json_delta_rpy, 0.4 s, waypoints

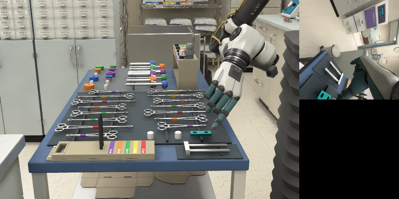R 297 -373 91, 9 -54 -84, 99 17 0, 72, tips 15 -12 123, 16 105 124, 6 44 75, -10 40 66, -21 39 60. Base. Camera 1201 -342 426, -93 -19 -31, -20 98 -1

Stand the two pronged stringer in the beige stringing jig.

{"arm": {"position": {"x": 0.2, "y": 0.7, "z": 0.2}, "thumb": {"thumb_x": -0.2, "thumb_y": 0.3, "thumb_z": 0.1}, "index": {"index_x": 0.2, "index_y": 0.1, "index_z": 0.4}, "middle": {"middle_x": 0.0, "middle_y": 0.0, "middle_z": -0.1}, "ring": {"ring_x": 0.0, "ring_y": 0.3, "ring_z": -0.1}, "little": {"little_x": -0.4, "little_y": 0.1, "little_z": 0.2}}, "base": {"forward": -0.9, "left": -0.6, "turn_left": 0.6}}
